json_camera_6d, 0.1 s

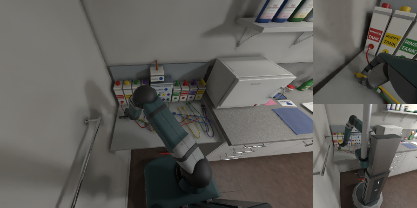R -286 117 939, -47 61 63, -17 -77 62, 2, tips 14 36 123, 16 60 125, 7 45 63. Base. Head -10 49. Camera 1661, 0 -65 -76
{"arm": {"position": [-0.286, 0.117, 0.939], "rotation": [-0.867, -0.184, -0.463, -0.168, -0.767, 0.619], "gripper": 0.002, "thumb": [0.014, 0.036, 0.123], "index": [0.016, 0.060, 0.125], "middle": [0.007, 0.045, 0.063]}, "base": [0.000, 0.000, 0.000], "head": [-0.169, 0.861]}

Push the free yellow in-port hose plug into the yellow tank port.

{"arm": {"position": [-0.307, 0.098, 0.931], "rotation": [-0.841, -0.249, -0.480, -0.132, -0.766, 0.629], "gripper": 0.000, "thumb": [0.019, 0.064, 0.112], "index": [0.022, 0.032, 0.112], "middle": [0.007, 0.045, 0.063]}, "base": [0.000, 0.000, 0.001], "head": [-0.171, 0.861]}
